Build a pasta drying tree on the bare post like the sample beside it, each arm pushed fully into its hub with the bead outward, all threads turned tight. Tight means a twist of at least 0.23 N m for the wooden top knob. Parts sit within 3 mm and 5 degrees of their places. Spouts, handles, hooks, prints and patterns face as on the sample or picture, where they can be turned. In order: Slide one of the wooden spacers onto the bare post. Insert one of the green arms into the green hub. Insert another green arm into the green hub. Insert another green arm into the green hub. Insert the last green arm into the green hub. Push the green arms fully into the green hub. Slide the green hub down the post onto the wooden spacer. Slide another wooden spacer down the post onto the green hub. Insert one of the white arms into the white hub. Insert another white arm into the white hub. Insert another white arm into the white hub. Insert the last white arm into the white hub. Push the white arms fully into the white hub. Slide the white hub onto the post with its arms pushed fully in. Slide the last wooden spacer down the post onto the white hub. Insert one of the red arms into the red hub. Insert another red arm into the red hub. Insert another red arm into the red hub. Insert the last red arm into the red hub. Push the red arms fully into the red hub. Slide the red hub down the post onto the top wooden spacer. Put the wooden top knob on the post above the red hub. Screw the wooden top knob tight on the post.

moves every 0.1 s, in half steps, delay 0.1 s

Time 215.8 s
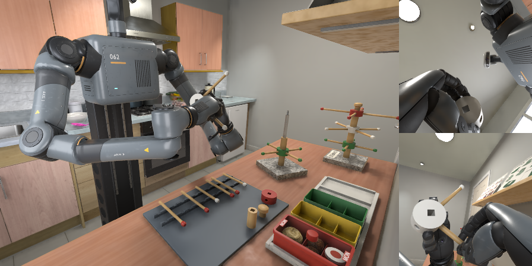C517 R511536421534554577567429521003t517537623i524556624m506555624r486543556e395547381 L500529436429460442492586450045t517486623i526424625m506424625r486457556e498550524

R498498501t505528488i499484493m500487494
R500500500t502510497i500494498m500496498
Rt500499500i500501500m500501500
R500500500i500501500
R497496497t500499500i500502500m500502500
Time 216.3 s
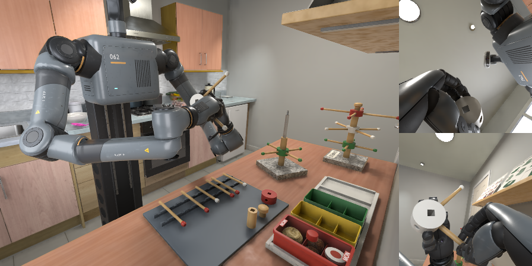C517 R511536421534554577567429521005t517535623i524557624m506557625r486543556e395547381 L500529436429460442492586450045t517487623i526425625m506425625r486457556e498550524

R495492491t500498500i500502500m500502500
R491486482t500495500i501505500m500506500r500499502e497496497
R485482471498500501500t500493500i501508500m500508500r500499505e493492490
R479486462488500503500t500495500i500505500m500506500r500498507e485480475 L498500501499496496500
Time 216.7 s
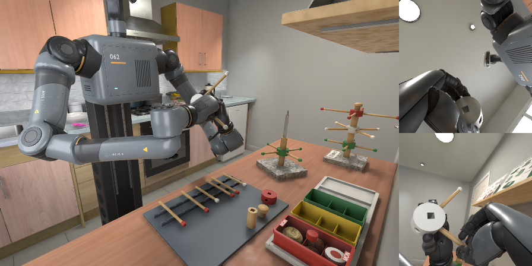C517 R510534418534554577567429521014t517531623i525562624m506562625r487542557e394546379 L500529436429460442492586450045t515487623i526425625m506425625r486457556e498549524

R475498457478500504500r500498506e479472464 L498498501495494491500t506458488i499523494
R471532465473498506500r500499505 L499498502491488484500
R472566475471498506500 L499498504489484478500
R480588489471498506500r500500502 L500498506486480475500
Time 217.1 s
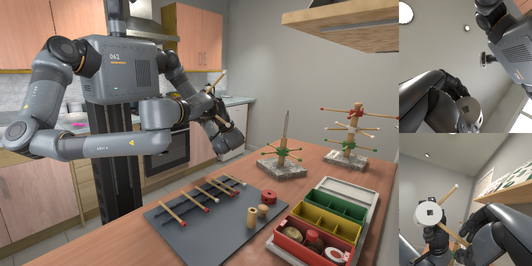C517 R504538409531567567569435532022t517528623i525566625m506566625r487540565e388541373 L500529436430463439503584446045t516487623i526425625m506425625r486457556e499549525

R488596501473498508500 L500498508486480473500
R495598510475500507500 L500500508486480473500
R498598515475500507500 L500500508486480473500
R501598518477498507500 L501500510486478473500
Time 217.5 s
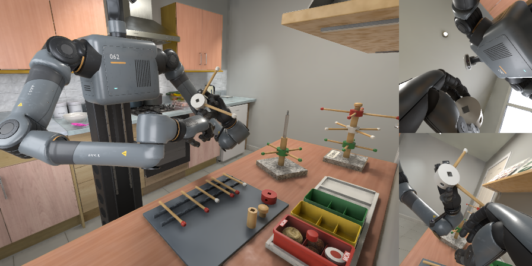C517 R502560410527580553572447544022t517528623i525566625m506566625r487540566e386541374 L500529437433470432527575440045t516487623i526425625m506425625r486457556e500547527

R506596521477498507500e513514515 L501500510488478472500
R509596524477498507500 L503502510488480472500
R512594526474498505500 L505504511486480473500
R514594527473498506500 L505504511486480473500
